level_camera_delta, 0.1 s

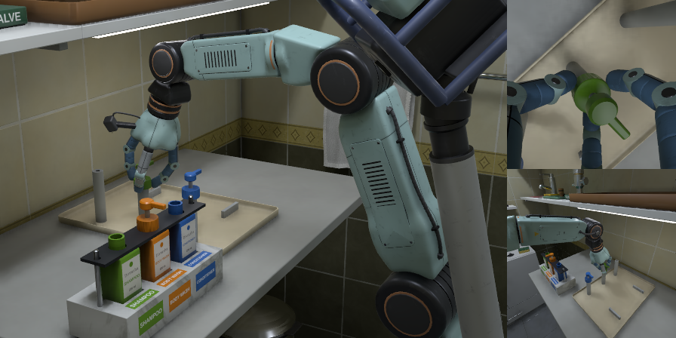R -212 466 1301, -31 94 16, 13 -13 98, 32, tips 0 -24 147, 20 12 147, -21 12 147. Base. Camera 1428, 0 32 95, 100 0 0

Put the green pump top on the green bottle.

R500500500500500500484t500503499i496497497m503497498 B500500500
